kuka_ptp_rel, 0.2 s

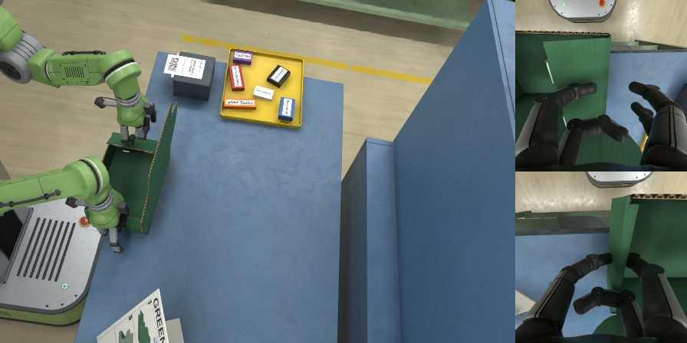R joints -13 -21 23 108 135 125 59, 398 -132 867, 17 1 -99, 0 100 1, 3, tips 19 10 138, 18 29 150, -18 -22 97, -18 -57 147. L joints -16 -23 40 102 119 146 44, 402 113 929, 13 0 -99, 4 100 1, 44, tips 19 47 143, 18 -13 136, -18 21 97, -18 57 146. Torso joints 781. Base. Camera 641 -627 2064, 6 52 -85, 99 11 13

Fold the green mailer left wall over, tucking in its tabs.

R: PTP_REL {A1 -0.05, A2 -0.02, A3 0.01, A4 0.03, A5 -0.03, A6 0.02, A7 0.03}
R: GRIP(0.0)
L: PTP_REL {A1 -3.68, A2 1.00, A3 -9.01, A4 6.11, A5 7.27, A6 -11.94, A7 12.06}
L: GRIP(47.4)
